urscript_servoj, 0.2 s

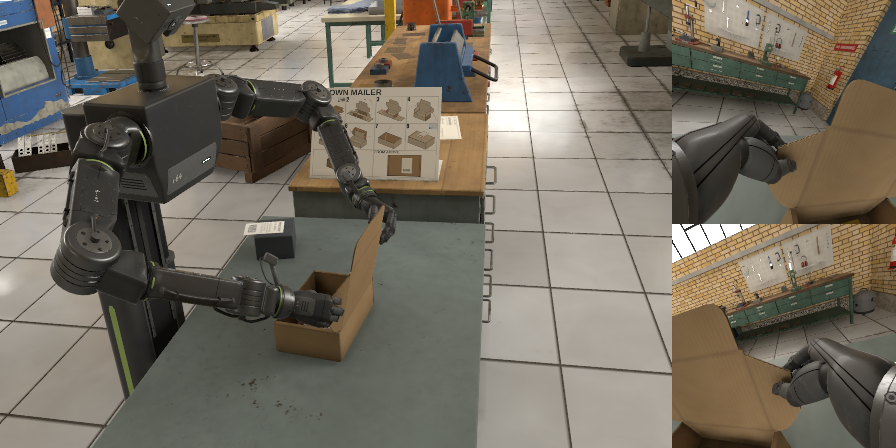R joints 63 60 -99 103 138 7 2, 525 -138 176, 9 85 -53, 99 -10 0, 0, tips 13 35 104, 17 45 105, 2 43 105, -10 41 102, -23 41 92. L joints 61 66 -99 107 137 12 3, 512 173 175, 16 -83 -53, -98 -19 0, 0, tips 14 -34 104, 18 -44 105, 1 -41 105, -11 -39 102, -23 -40 92. Torso joints 829. Base. Camera 1020 -1177 900, -38 82 -43, 92 39 -6
servoj([1.0979, 1.0466, -1.7271, 1.8055, 2.4000, 0.1306, 0.0426]) # right
rq_move(255) # right
set_thumb([0.013, 0.035, 0.104]) # right
set_index([0.017, 0.045, 0.105]) # right
set_middle([0.002, 0.043, 0.105]) # right
set_ring([-0.010, 0.041, 0.102]) # right
set_little([-0.023, 0.041, 0.092]) # right
servoj([1.0633, 1.1449, -1.7237, 1.8762, 2.3989, 0.2016, 0.0447]) # left
rq_move(255) # left
set_thumb([0.014, -0.034, 0.104]) # left
set_index([0.018, -0.044, 0.105]) # left
set_middle([0.001, -0.041, 0.105]) # left
set_ring([-0.011, -0.039, 0.102]) # left
set_little([-0.023, -0.040, 0.092]) # left
set_torso([0.829])
set_base([0.000, 0.000, 0.0000])

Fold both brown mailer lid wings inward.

servoj([1.2194, 1.0362, -1.9402, 1.9542, 2.5966, 0.4826, -0.0351]) # right
set_thumb([0.017, 0.066, 0.084]) # right
set_index([0.016, 0.025, 0.095]) # right
set_middle([0.004, 0.035, 0.100]) # right
set_ring([-0.009, 0.036, 0.100]) # right
set_little([-0.023, 0.042, 0.092]) # right
servoj([1.1511, 1.1347, -1.8925, 2.0144, 2.5921, 0.5348, -0.0539]) # left
set_thumb([0.017, -0.065, 0.085]) # left
set_index([0.016, -0.024, 0.095]) # left
set_middle([0.004, -0.032, 0.099]) # left
set_ring([-0.010, -0.035, 0.099]) # left
set_little([-0.023, -0.041, 0.092]) # left
set_base([0.000, 0.000, -0.0001])
